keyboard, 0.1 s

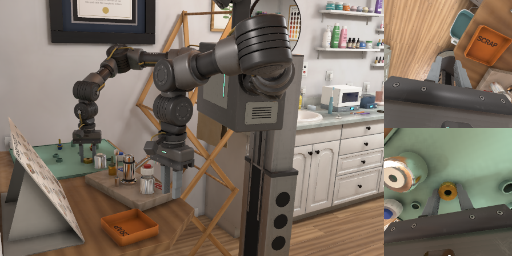R -415 527 1511, 0 100 0, -99 0 -15, 36. L -39 385 885, 0 100 0, -71 0 71, 28. Base. Camera 550, 1 24 97, 100 -3 0

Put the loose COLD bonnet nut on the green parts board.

R> z18
